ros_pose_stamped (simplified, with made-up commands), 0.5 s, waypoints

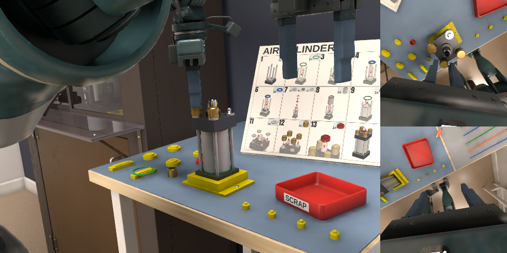R 364 -249 250, 1 -1 -100, -24 -97 0, 82. L 426 53 182, 0 0 -100, -73 -68 -1, 26. Base. Camera -113 -530 310, 65 73 -22, 73 -68 -8
right_pose: {position: {x: 0.3639, y: -0.2488, z: 0.2504}, orientation: {x: 0.993, y: -0.121, z: 0.005, w: 0.003}}
right_gripper: {position: 0.0820}
left_pose: {position: {x: 0.4261, y: 0.0528, z: 0.1818}, orientation: {x: -0.917, y: 0.399, z: -0.002, w: 0.002}}
left_gripper: {position: 0.0263}
base: {forward: 0.0000, left: 0.0000, turn_left: 0.000}

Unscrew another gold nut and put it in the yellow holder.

right_pose: {position: {x: 0.3639, y: -0.2489, z: 0.2502}, orientation: {x: 0.993, y: -0.121, z: 0.005, w: 0.003}}
left_pose: {position: {x: 0.4262, y: 0.0532, z: 0.1778}, orientation: {x: -0.917, y: 0.398, z: -0.002, w: 0.002}}
left_gripper: {position: 0.0003}
base: {forward: -0.0003, left: -0.0002, turn_left: 0.000}
